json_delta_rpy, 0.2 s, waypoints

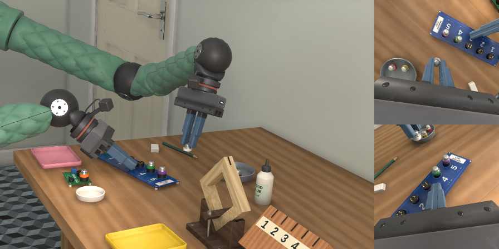R 843 351 21, 52 63 -58, 77 -63 0, 0. L 906 470 78, 9 -33 -94, -96 -28 0, 12. Camera 1938 -394 523, -74 61 -29, 62 78 7

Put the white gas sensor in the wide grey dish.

{"right": {"position": {"x": 0.7, "y": 0.1, "z": -12.5}, "rotation": {"roll": -1.1, "pitch": 1.0, "yaw": -0.1}}, "left": {"position": {"x": 36.3, "y": 43.8, "z": -1.6}, "rotation": {"roll": -0.3, "pitch": -0.6, "yaw": 1.0}, "grip": 0.00}}
